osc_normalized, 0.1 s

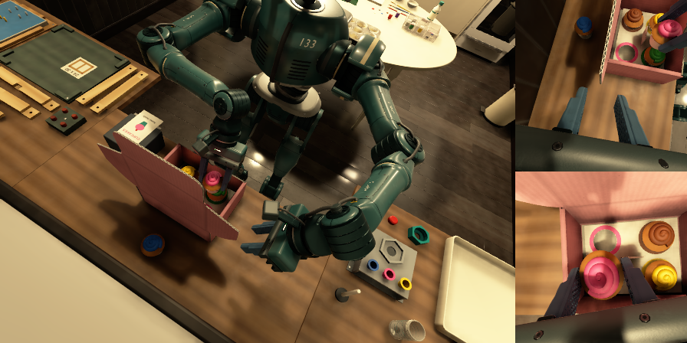R 534 47 133, 41 8 -91, 17 -99 -1, 50. L 627 210 208, 12 -54 -83, -99 -3 -13, 36. Base. Camera 788 222 715, -51 -14 -85, -50 85 16

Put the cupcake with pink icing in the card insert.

[0.000, 0.000, 0.000, 0.000, 0.000, 0.000, 0.11, 0.000, 0.000, 0.000, 0.000, 0.000, 0.000, 0.35, 0.000, 0.000, 0.000]
